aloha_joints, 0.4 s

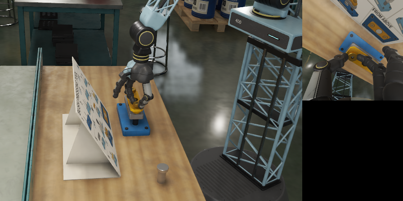R joints -9 52 -11 101 19 28 65, 727 7 131, 0 1 -100, 18 -98 -1, 23, tips 0 -24 176, 30 95 176, 0 22 178, -30 95 177. Torso joints 701. Camera 1528 1165 928, -52 -70 -49, -83 56 9
[-0.151, 0.909, -0.191, 1.769, 0.334, 0.493, 1.130, 0.15, 0.000, -0.024, 0.176, 0.030, 0.095, 0.176, 0.000, 0.022, 0.178, -0.030, 0.095, 0.177, 0.701]

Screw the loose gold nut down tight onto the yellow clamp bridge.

[-0.152, 0.910, -0.191, 1.768, 0.333, 0.494, 1.131, 0.05, 0.000, -0.006, 0.168, 0.030, 0.095, 0.176, 0.000, -0.008, 0.165, -0.030, 0.094, 0.177, 0.702]
